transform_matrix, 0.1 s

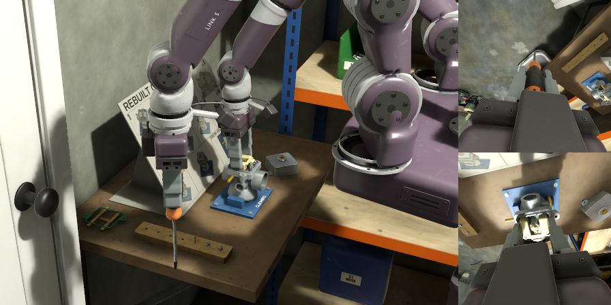R 443 -31 116, -11 -3 -99, 17 -99 1, 49. L 321 391 280, -1 0 -100, 61 -79 0, 32. Base. Camera -231 1104 852, 46 -74 -48, -84 -54 3
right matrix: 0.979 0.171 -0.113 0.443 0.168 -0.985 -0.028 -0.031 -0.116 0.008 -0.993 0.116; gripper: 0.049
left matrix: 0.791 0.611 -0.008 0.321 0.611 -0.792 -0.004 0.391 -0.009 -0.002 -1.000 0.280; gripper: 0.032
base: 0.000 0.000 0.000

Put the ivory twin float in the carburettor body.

right matrix: 0.983 0.170 -0.073 0.442 0.169 -0.985 -0.021 -0.031 -0.075 0.008 -0.997 0.115; gripper: 0.048
left matrix: 0.791 0.611 -0.008 0.321 0.611 -0.791 -0.003 0.391 -0.008 -0.003 -1.000 0.280; gripper: 0.023
